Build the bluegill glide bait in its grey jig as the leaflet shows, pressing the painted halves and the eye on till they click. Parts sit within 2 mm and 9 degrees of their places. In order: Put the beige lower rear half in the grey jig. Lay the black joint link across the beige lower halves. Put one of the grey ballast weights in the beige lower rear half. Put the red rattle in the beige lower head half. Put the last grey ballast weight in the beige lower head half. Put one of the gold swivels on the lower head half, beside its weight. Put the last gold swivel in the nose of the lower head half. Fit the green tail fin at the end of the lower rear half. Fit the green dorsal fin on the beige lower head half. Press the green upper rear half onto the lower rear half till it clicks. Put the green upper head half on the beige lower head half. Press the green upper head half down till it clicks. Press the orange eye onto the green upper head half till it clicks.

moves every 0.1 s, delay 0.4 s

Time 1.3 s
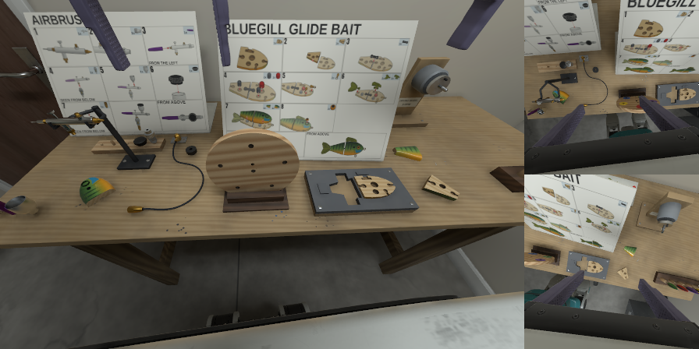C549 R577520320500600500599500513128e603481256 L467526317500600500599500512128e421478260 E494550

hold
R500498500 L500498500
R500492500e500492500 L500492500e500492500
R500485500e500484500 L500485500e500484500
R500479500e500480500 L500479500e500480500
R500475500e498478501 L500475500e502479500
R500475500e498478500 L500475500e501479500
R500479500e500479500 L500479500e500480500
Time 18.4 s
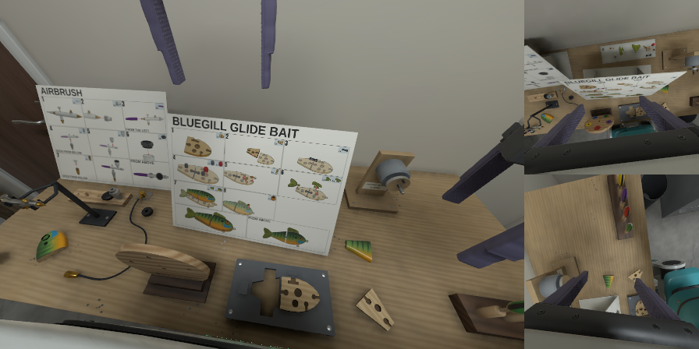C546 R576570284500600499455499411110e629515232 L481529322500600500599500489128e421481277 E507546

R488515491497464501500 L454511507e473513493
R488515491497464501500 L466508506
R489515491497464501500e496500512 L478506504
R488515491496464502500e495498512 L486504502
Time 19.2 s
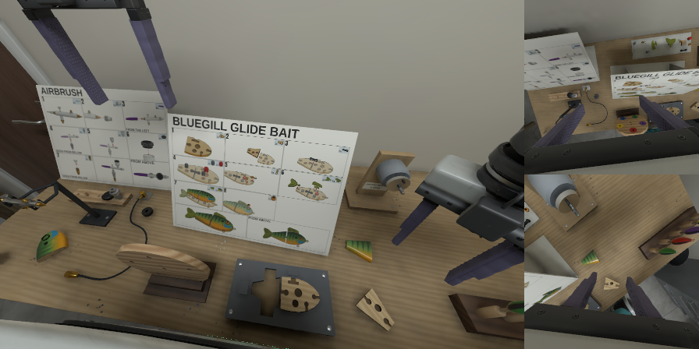C546 R565585276505600494565492425069e626516241 L437540328501600500599499489128e392491270 E507546

R488515492495464503500e493501516
R488515491495464503500e492503518
R488515491495465504500e491505518
R489516492496466504500e492506517
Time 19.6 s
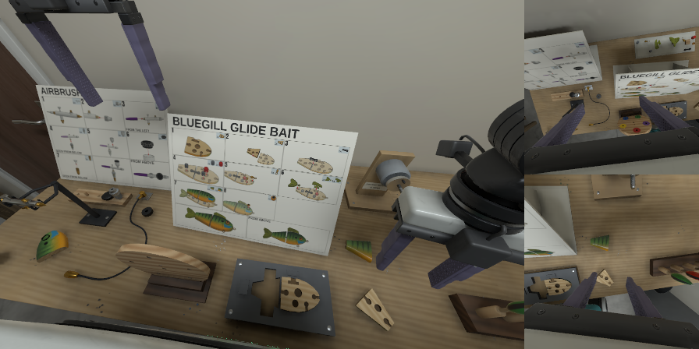C546 R560591272507599490595490470069e624517248 L434541328500600500599500489128e391492269 E507546

R491517493497473503500
R494516496497481502500
R496514498498489502500
R498511499499495501500
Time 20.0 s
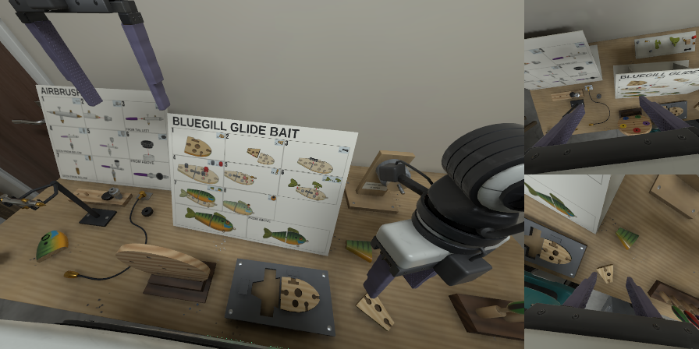C546 R555598268509599487597495525069e620518256 L434541328500600500599500489128e391492269 E507546

R500508499
R500505500
hold
hold
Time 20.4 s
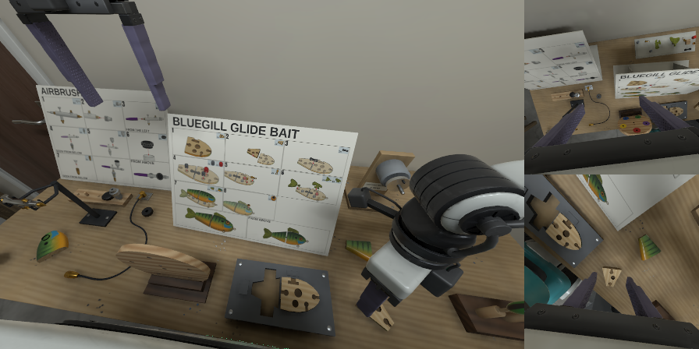C546 R552605266509598485584500554069e617521262 L434541328500600500599500489128e391492269 E507546

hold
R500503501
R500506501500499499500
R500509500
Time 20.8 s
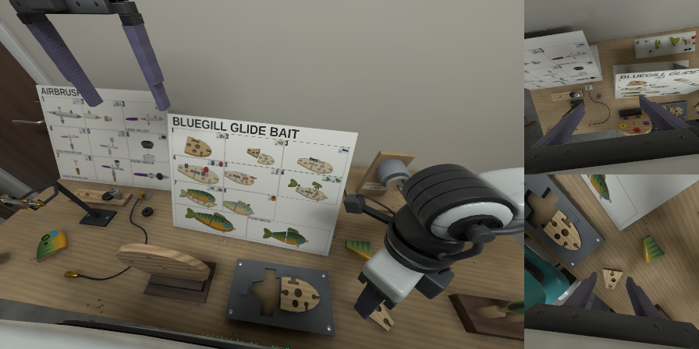C546 R552608265510598485583500555069e617523263 L434541328500600500599500489128e391492269 E507546

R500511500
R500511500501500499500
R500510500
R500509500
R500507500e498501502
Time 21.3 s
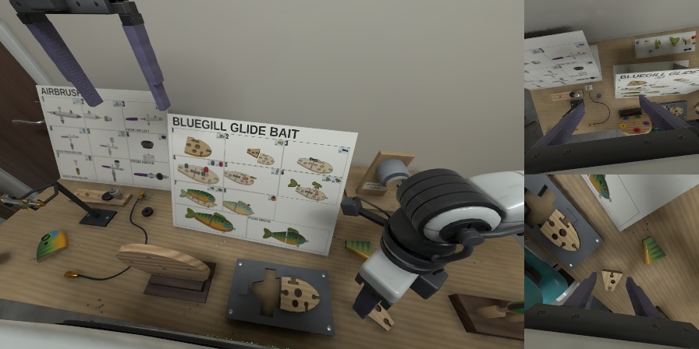C546 R552610266511598485583499556069e616524264 L434541328500600500599500489128e391492269 E507546

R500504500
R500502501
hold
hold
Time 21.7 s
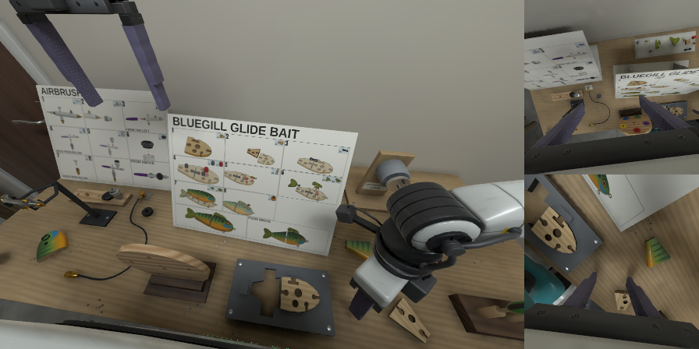C546 R552615266512598486583498556069e615526266 L434541328500600500599500489128e391492269 E507546

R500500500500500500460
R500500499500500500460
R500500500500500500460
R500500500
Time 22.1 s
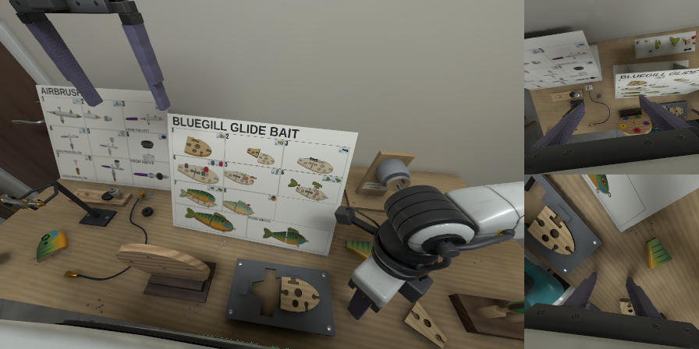C546 R552616266512598486583498556069e614526267 L434541328500600500599500489128e391492269 E507546

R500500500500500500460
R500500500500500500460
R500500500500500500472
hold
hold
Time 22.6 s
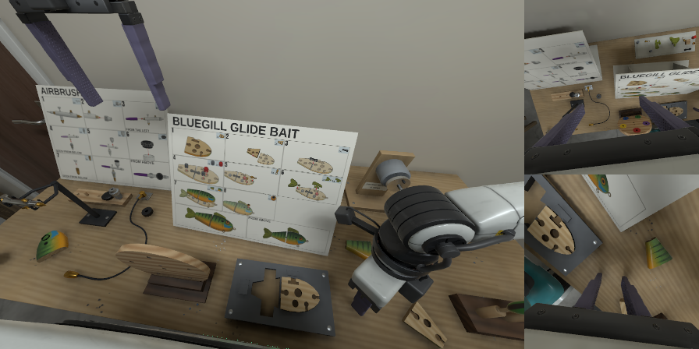C546 R552616266512598486583498556035e615526267 L434541328500600500599500489128e391492269 E507546

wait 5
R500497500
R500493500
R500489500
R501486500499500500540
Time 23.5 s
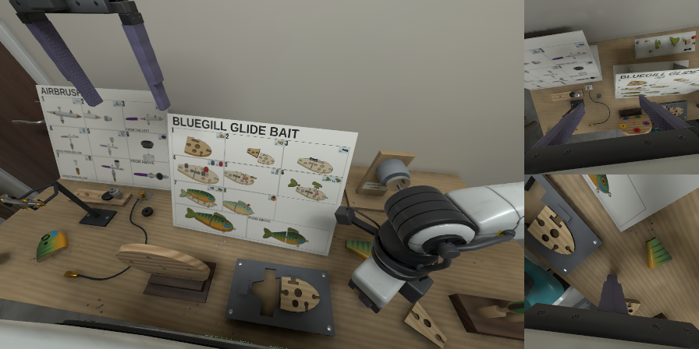C546 R552616266512598486583498556000e615526267 L434541328500600500599500489128e391492269 E507546

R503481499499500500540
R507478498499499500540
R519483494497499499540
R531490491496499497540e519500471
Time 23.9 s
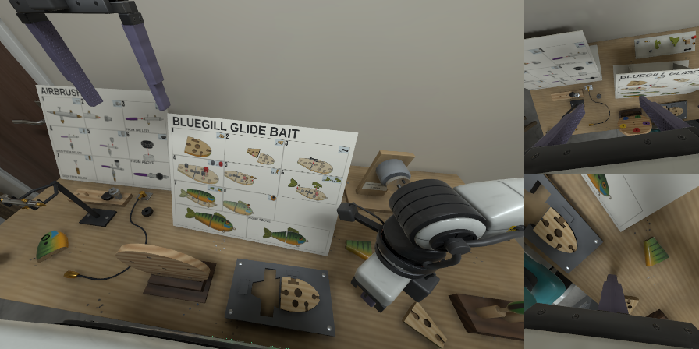C546 R552612266512598486583498556000e615524266 L434541328500600500599500489128e391492269 E507546

R536493490495498497528e519503468
R535495490495498497500
R527501492496499497500
R518507495497499498500
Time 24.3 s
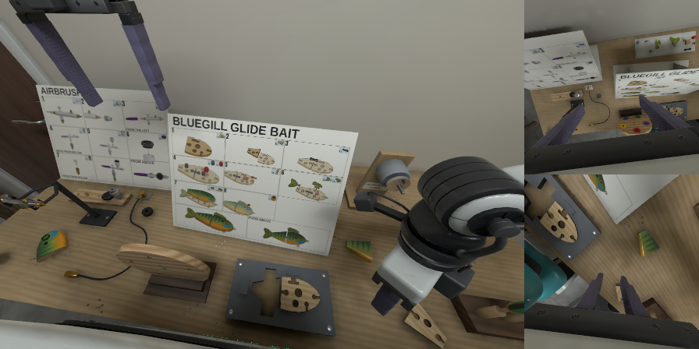C546 R558604264513598483582499557051e619522259 L434541328500600500599500489128e391492269 E507546

R510510498
R504509499
R500506499
R500504500
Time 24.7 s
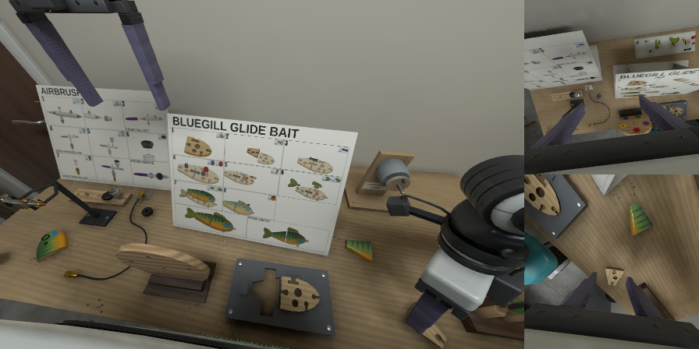C546 R570603261516596478581500559069e627525246 L434541328500600500599500489128e391492270 E507546

hold
hold
hold
R499503500500500499500
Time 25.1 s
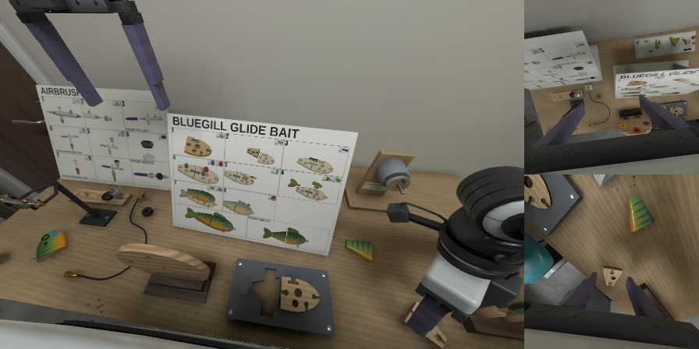C546 R573607260517596477581500559069e628527245 L434541328500600500599500489128e391492269 E507546

R500507501
R500509501501499499500
R500510500501499499500
R500511500500500499500
R500511500
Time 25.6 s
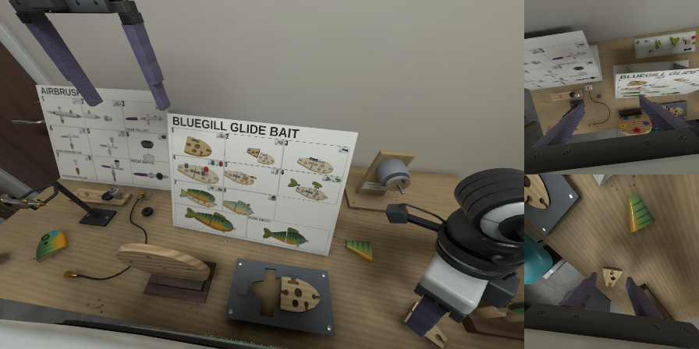C546 R573608260518596477581500559069e628528246 L434541328500600500599500489128e391492269 E507546

R500509500
R500506500
R500504501
R500503500
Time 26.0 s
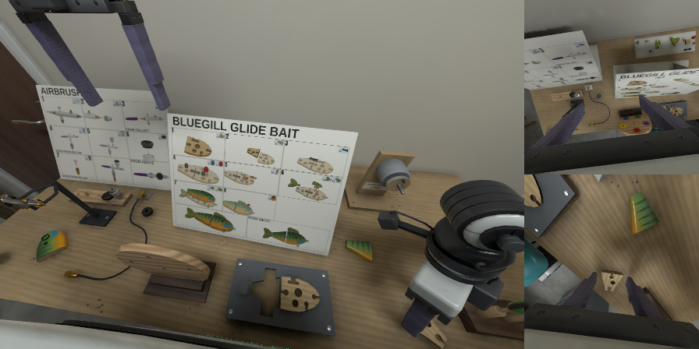C546 R573612260519595477580498560069e627529248 L434541328500600500599500489128e391492269 E507546

hold
hold
R500500500500500500460
R500500500500500500460
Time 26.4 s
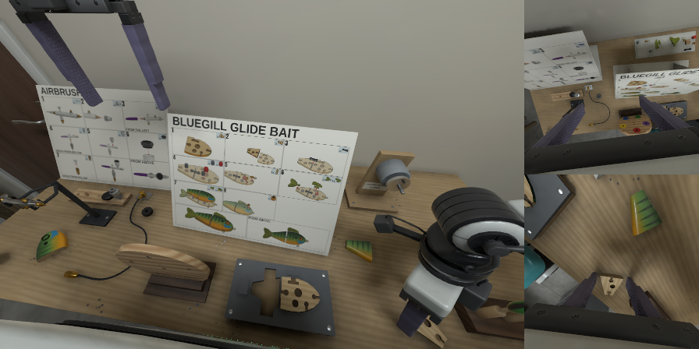C546 R573615260519595477580498559069e627530249 L434541328500600500599500489128e391492269 E507546

R500500500500500500460
R500500500500500500460
R500500500500500500490
R500500500500500500490
R500500500500500500490
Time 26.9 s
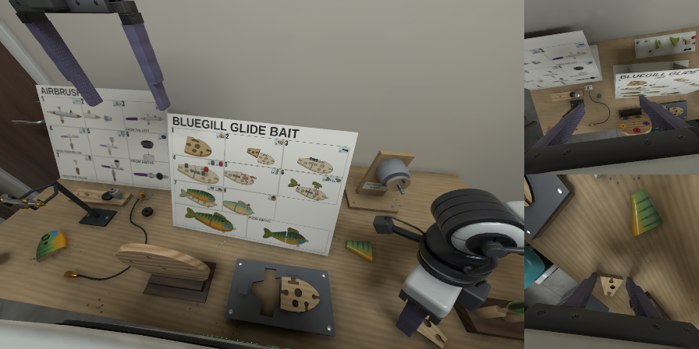C546 R573616260519595477580498559058e627531249 L434541328500600500599500489128e391492269 E507546

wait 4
R500497500
R500493500e499494499
R500489500
R500485501501501500500
R497481504501504500500
R492479508502508500500
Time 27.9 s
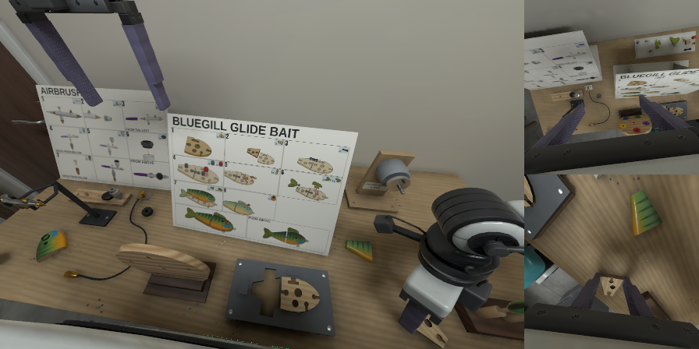C546 R573615260519595477580498559053e627530249 L434541328500600500599500489128e391492269 E507546

R486480516504515499500
R481484521506522500500
R477488521506526500500e490487514
R476492519506527501500e488487514
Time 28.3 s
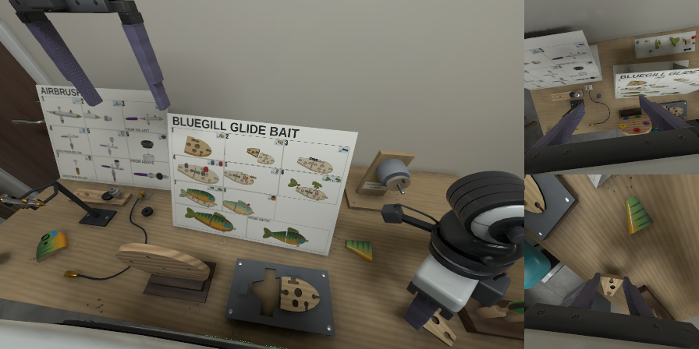C546 R572608261518596478583497556053e627527247 L434541328500600500599500489128e391492270 E507546

R475494516506527501500
R474495512505527502500
R473496509504528502500
R473497508504529502500
